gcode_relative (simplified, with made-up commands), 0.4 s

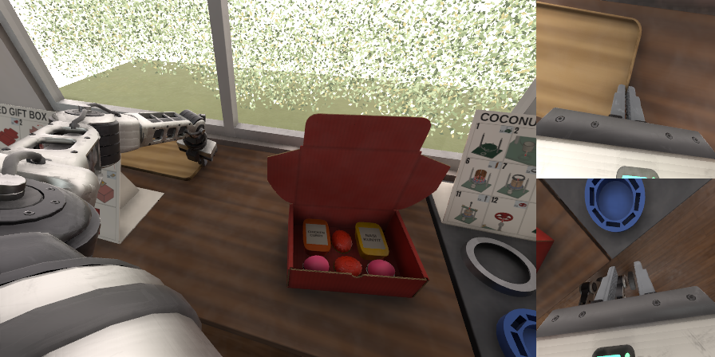R 372 -236 148, 18 0 -98, 0 -100 0, 31. L 455 674 22, 25 35 -90, 43 -87 -22, 5. Base. Head 42 40. Camera 103 56 515, 57 51 -65, 66 -75 0

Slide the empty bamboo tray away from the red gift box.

T2 G91 G1 X-0.1 Y0.4 Z0.0 A0.0 B0.0 C0.0 S0.0
